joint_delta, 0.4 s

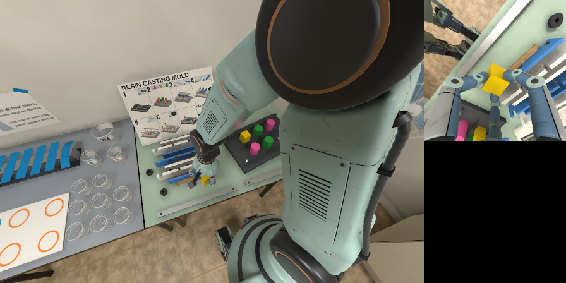R joints -22 14 139 4 21 4, 269 134 900, -4 7 -100, 97 23 -2, 33, tips 0 -22 145, 22 12 146, -24 13 146. Torso joints 278. Base. Camera 39 187 1515, 51 -18 -84, -33 -94 0

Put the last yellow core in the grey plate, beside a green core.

R775468419772781026485t500518492i474490486m527487485 B500500500
